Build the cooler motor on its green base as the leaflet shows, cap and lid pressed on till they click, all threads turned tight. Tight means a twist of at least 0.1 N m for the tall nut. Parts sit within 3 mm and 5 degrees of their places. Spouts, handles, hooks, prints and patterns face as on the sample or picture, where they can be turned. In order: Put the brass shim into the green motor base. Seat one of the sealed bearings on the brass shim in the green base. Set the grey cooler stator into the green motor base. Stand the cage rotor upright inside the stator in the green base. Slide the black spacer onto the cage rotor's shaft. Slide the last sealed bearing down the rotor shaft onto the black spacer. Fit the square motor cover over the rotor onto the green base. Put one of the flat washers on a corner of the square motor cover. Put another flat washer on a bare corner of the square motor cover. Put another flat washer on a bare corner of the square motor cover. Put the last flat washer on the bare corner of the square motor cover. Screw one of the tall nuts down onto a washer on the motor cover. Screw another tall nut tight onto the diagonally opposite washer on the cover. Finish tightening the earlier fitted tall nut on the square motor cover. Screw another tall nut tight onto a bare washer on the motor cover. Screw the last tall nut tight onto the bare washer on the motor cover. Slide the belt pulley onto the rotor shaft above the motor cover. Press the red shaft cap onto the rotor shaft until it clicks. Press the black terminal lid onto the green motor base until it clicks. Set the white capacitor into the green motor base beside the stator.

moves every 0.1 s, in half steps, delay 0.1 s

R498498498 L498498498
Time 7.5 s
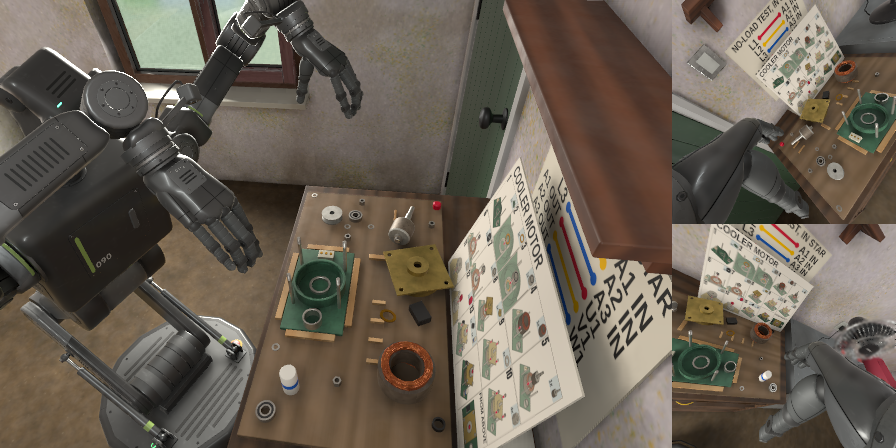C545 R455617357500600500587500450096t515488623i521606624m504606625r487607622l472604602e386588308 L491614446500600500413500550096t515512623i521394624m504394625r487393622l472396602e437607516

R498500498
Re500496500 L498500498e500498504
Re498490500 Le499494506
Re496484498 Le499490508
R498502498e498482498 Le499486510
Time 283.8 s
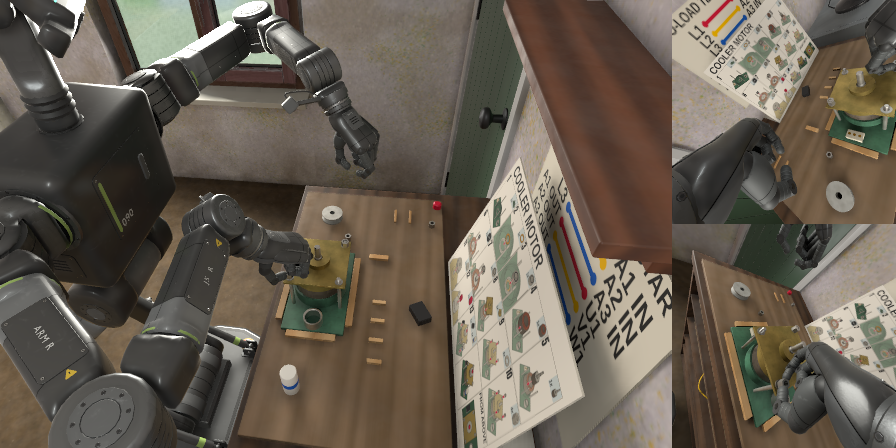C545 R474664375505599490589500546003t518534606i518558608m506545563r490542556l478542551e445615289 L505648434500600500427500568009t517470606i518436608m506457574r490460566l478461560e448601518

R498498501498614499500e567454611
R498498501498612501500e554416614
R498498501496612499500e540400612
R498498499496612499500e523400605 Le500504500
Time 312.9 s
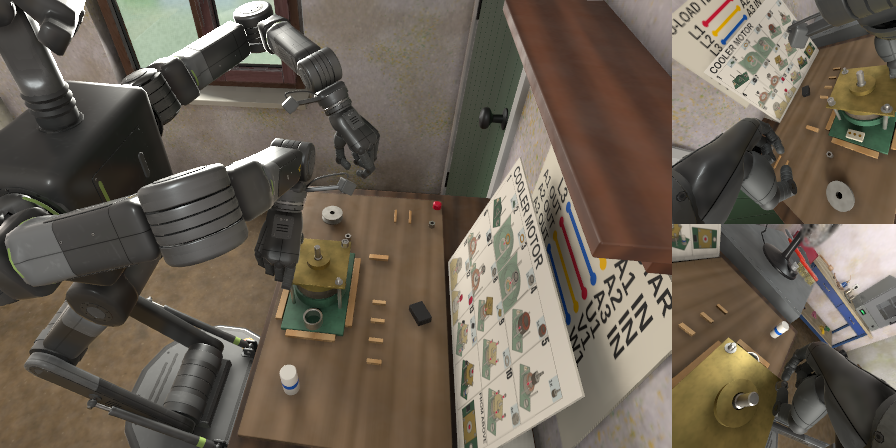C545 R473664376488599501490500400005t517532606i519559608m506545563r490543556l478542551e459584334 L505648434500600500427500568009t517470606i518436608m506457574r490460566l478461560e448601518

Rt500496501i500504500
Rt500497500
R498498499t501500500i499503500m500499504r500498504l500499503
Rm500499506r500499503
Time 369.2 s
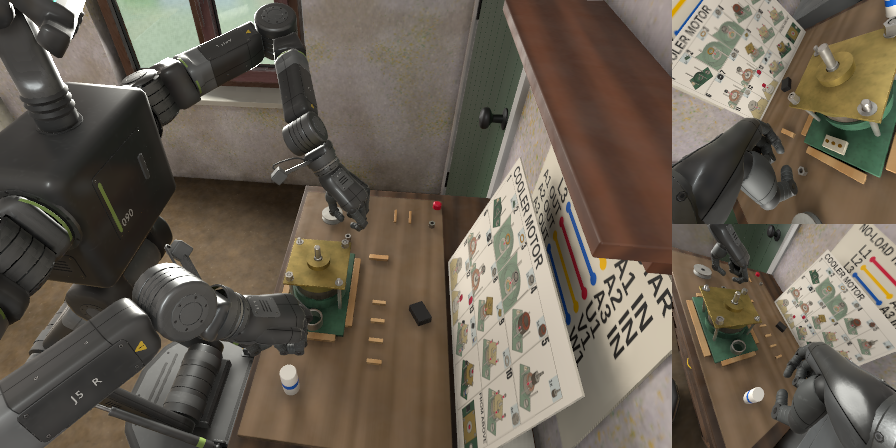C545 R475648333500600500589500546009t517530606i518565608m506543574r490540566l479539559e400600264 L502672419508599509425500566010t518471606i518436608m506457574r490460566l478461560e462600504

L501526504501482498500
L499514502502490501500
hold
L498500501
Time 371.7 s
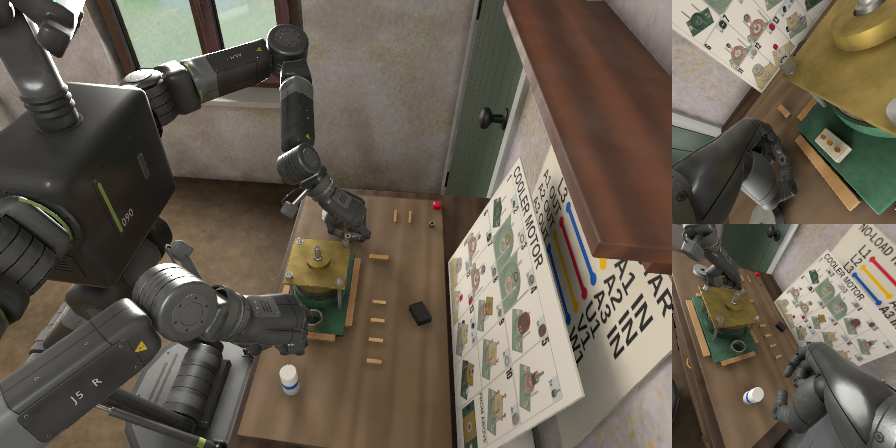C545 R475648333500600500589500546009t517530606i518565608m506543574r490540566l479539559e400600264 L501687422504599511406500535010t518471606i518436608m506457574r490460566l478461560e467609499

Li501506500
Li500506500
Lt500502500i500502499
Lt500499498i500503497m500500499r500500499l501499499
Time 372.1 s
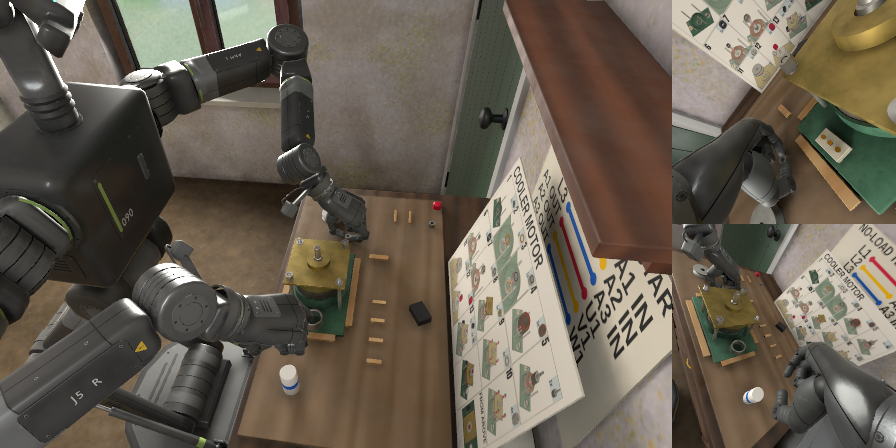C545 R475648333500600500589500546009t517530606i518565608m506543574r490540566l479539559e400600264 L502687422504599511406500535003t518467607i519441609m506456574r490460566l478461560e467609499

Lt500495496i501505495m500500497r500500497l501500497
Lt501493496i501506496
Lt500493497i501507497m500500497r500500497l501500497
Lm500500497r500500497l501500497
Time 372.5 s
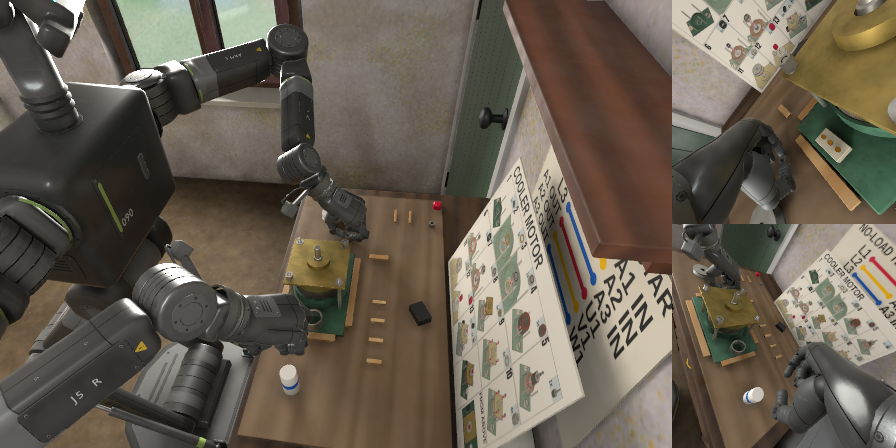C545 R475648333500600500589500546009t517530606i518565608m506543574r490540566l479539559e400600264 L502687422504599511406500535002t518466605i518442607m506456572r490460563l479461557e467609499

L500494500m500500497
L500488500m500500497r500500497l500500498
L500478500t501494497m500500497r500499497l500500498
L498468501e497474503
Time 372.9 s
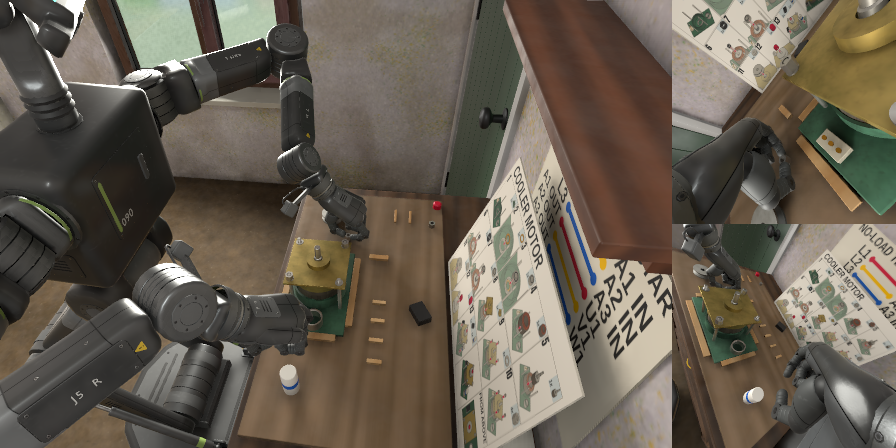C545 R475648333500600500589500546009t517530606i518565608m506543574r490540566l479539559e400600264 L502686422504599511406500535002t518466606i518442608m506456568r490460561l479461555e467608499

Re500496500 L498470501m500500497r500499497l500499498e498476501
R498498501 L498482501e498488499
hold
Lm500499498r499499499l500499499
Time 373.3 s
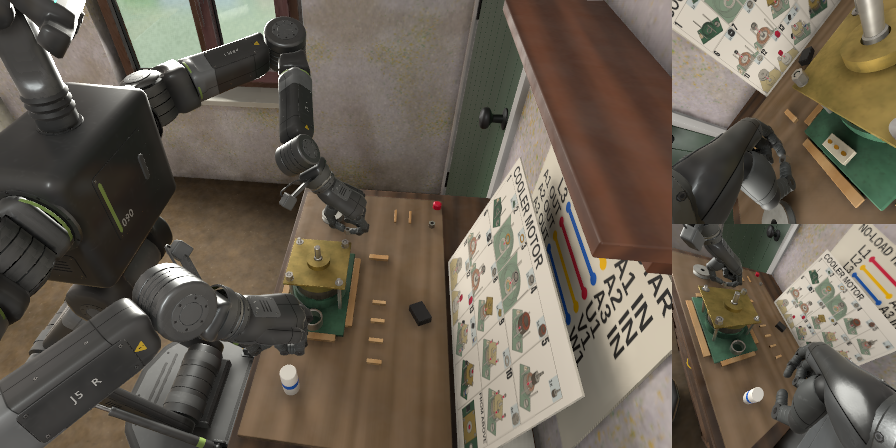C545 R475648333500600500589500546009t517530606i518565608m506543574r490540566l479539559e400600264 L502681422504599511406500535002t518466606i518442608m506456565r490459557l479460552e466605499

hold
hold
hold
L496484499500492500500
L493470496500482500500
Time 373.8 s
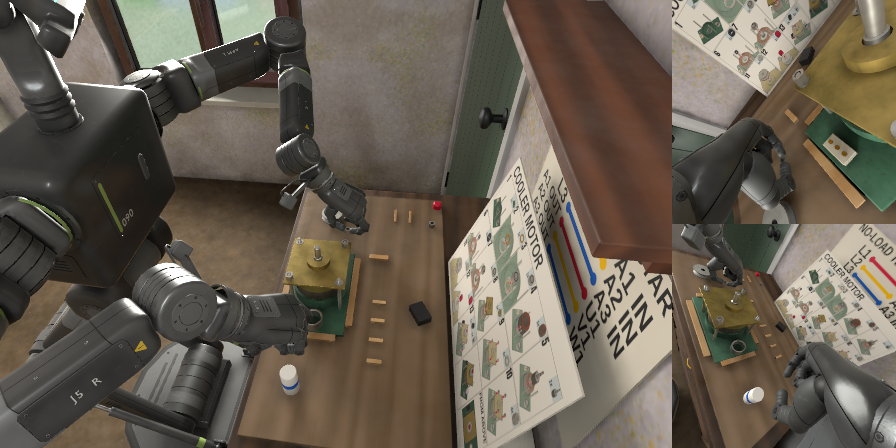C545 R475648333500600500589500546009t517530606i518565608m506543574r490540566l479539559e400600264 L502681422504599511406500535003t518466606i518442608m506455563r490458556l478459551e467605499

L485456487501472498500
L475454478500464500500
L463454468500462500500
L457456462502460501500e534472429
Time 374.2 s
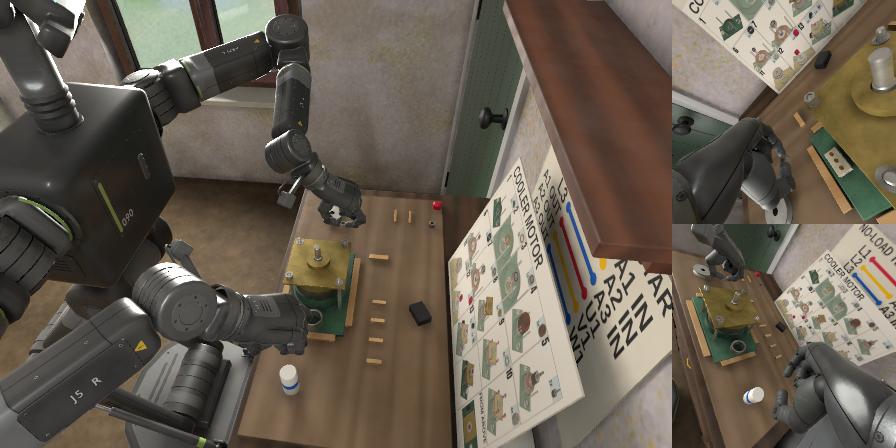C545 R475648333500600500589500546009t517530606i518565608m506543574r490540566l479539559e400600264 L498673419502599511401500514003t518466606i518442608m506455563r490458556l478459551e469602495

L455458462502460501500e531470422
L455458462500460500500
L455456462500460500500
L454460464500460500500e515466415
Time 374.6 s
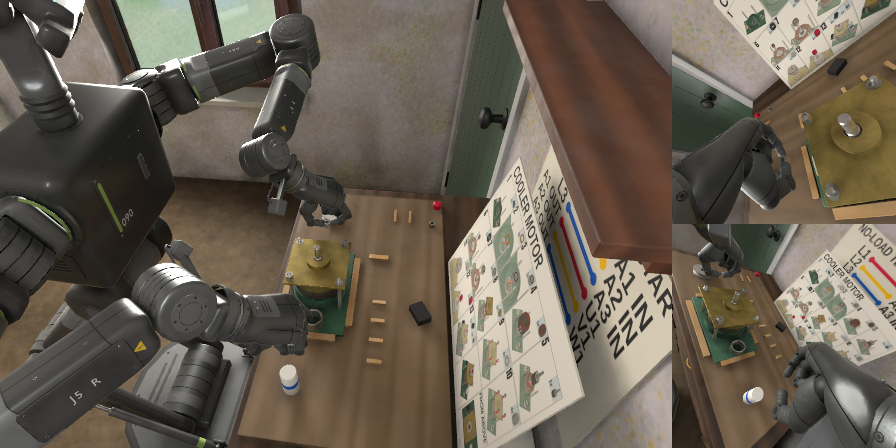C545 R475648333500600500589500546009t517530606i518565608m506543574r490540566l479539559e400600264 L489665411499599512401500487003t518466606i518442608m506455563r490458556l478459551e475597480

L454458464500460500500e504442409
L456458464500460500500e494428415
L460466467502462501500e488434419
L466480473501464502500e487450431
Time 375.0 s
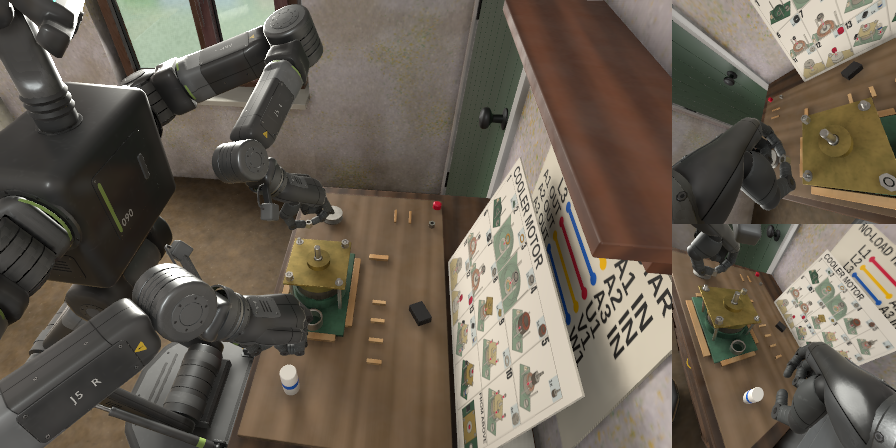C545 R475648332500600500589500546009t517530606i518565608m506543574r490540566l479539559e400600264 L480657403496599511408501460003t518466606i518442608m506455563r490458556l478459551e476587463

L478498483499468502500e492478448
L490514493498474499500
L496518501500484500500
L497512503500490500500
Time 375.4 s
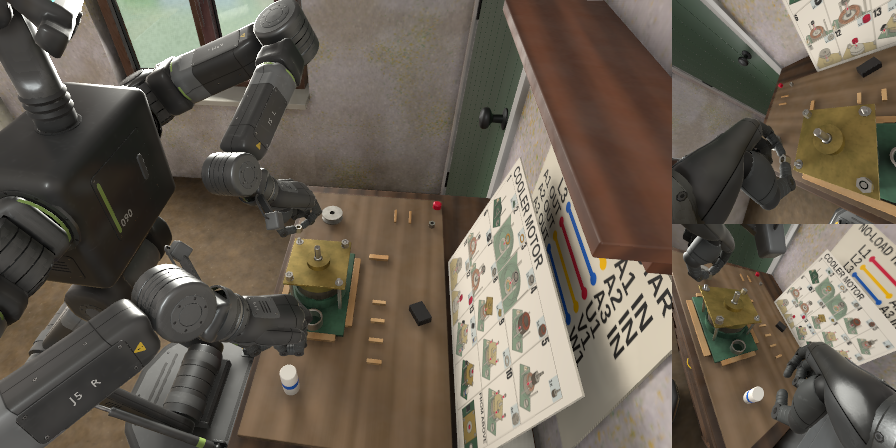C545 R475648332500600500589500546009t517530606i518565608m506543574r490540566l479539559e400600264 L476657400493599510417500444003t518466606i518442608m506455563r490458556l478459551e475581452

L499504502
L500502500500498500500
Lt500494498i502508496r500499499l500499500
L498500501
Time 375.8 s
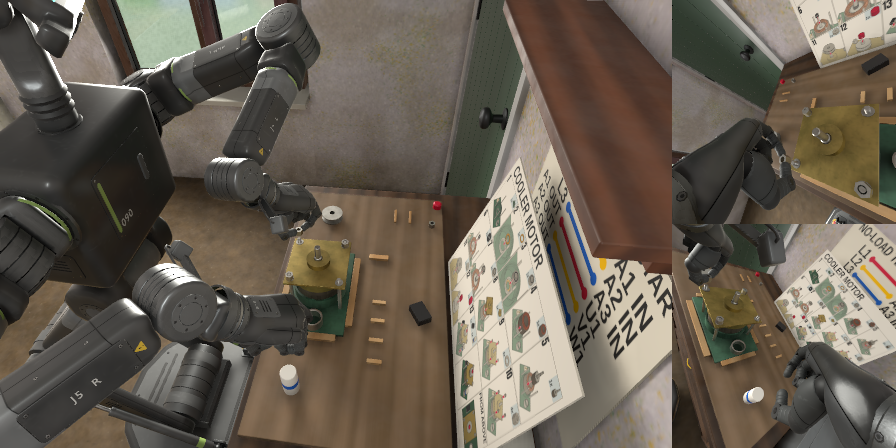C545 R475648333500600500589500546009t517530606i518565608m506543574r490540566l479539559e400600264 L476659400493599510420500440003t518466606i518442608m506455563r490458556l478459551e475583451

hold
hold
hold
L499508504
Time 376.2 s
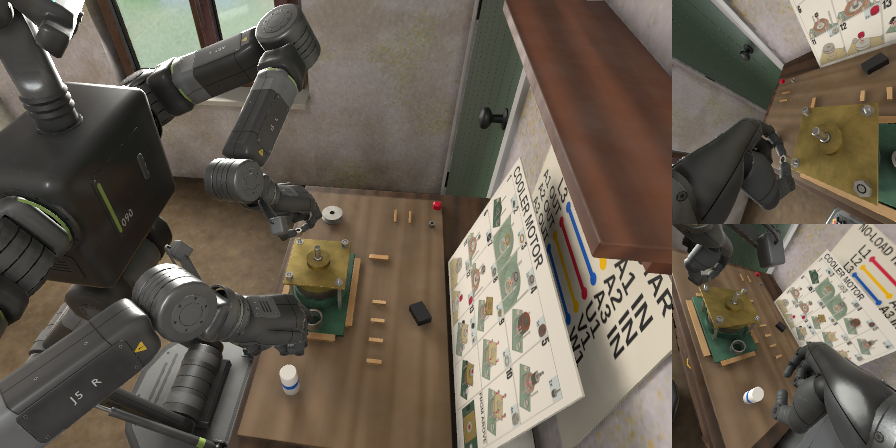C545 R475648333500600500589500546009t517530606i518565608m506543574r490540566l479539559e400600264 L476659400493599510420500440002t518466606i519442608m506455563r490457556l478458551e475583451

L497518503
L497522503
L497516503
L499508504
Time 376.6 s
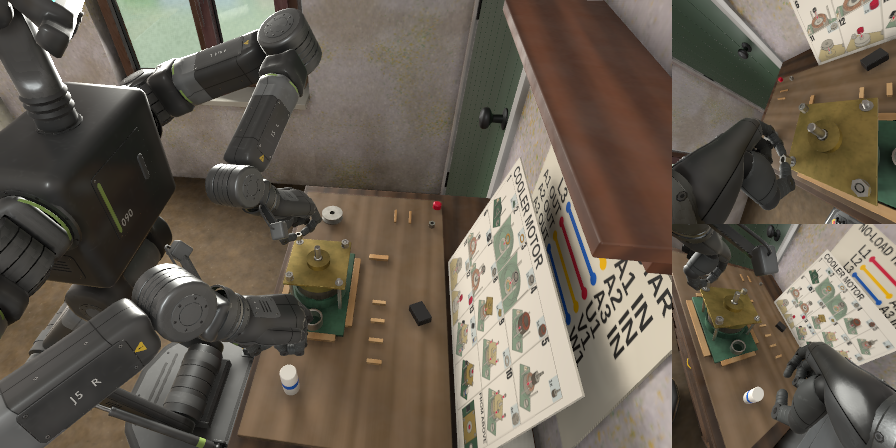C545 R475648333500600500589500546009t517530606i518565608m506543574r490540566l479539559e400600264 L476662400493599510420500440002t518466606i519442608m506455563r490457556l478458551e476585450

L499502502
hold
hold
L499502502
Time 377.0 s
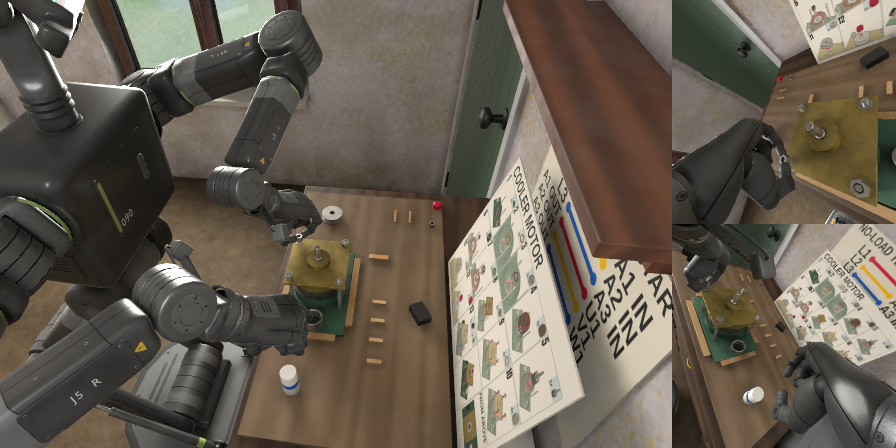C545 R475648333500600500589500546009t517530606i518565608m506543574r490540566l479539559e400600264 L476663400493599510420500440002t518466606i519442608m506455563r490457556l478458551e476585450

L499504502
hold
hold
L499502504500526500500
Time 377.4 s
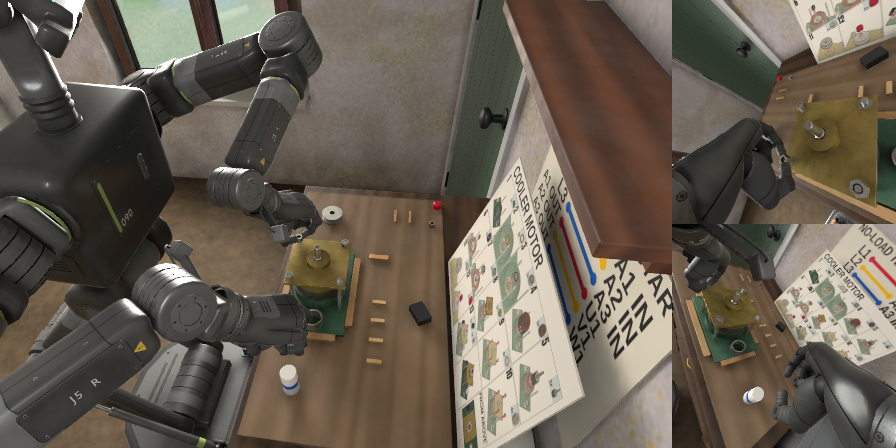C545 R475648333500600500589500546009t517530606i518565608m506543574r490540566l479539559e400600264 L476663400493599510420500440003t518466606i519442608m506455563r490457556l478458551e476586450

L499502504500556500500
L501500502498586501500e493484552
L501500502499600502500
L501500502500610500500
